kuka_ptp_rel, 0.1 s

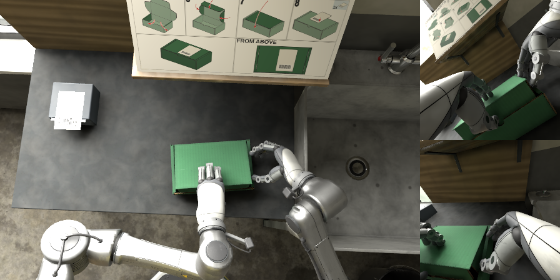R joints 18 34 -12 111 51 -69 50, 635 -217 84, -4 67 -74, 99 -5 -10, 52, tips 13 17 134, 24 85 135, 6 85 135, -11 85 131. L joints 59 13 -84 105 0 -105 101, 582 -101 102, 38 3 -93, -92 -8 -38, 45, tips 14 -23 133, 24 -84 135, 6 -85 135, -12 -83 131. Torso joints 723. Base. Camera 500 -84 1079, 20 0 -98, 1 -100 1

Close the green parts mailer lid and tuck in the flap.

R: GRIP(36.0)
L: PTP_REL {A1 -0.32, A2 -0.20, A3 1.67, A4 0.51, A5 2.47, A6 -0.39, A7 -0.99}
L: GRIP(45.3)
L: SET_thumb({thumb_x -0.6, thumb_y 1.9, thumb_z 0.7})
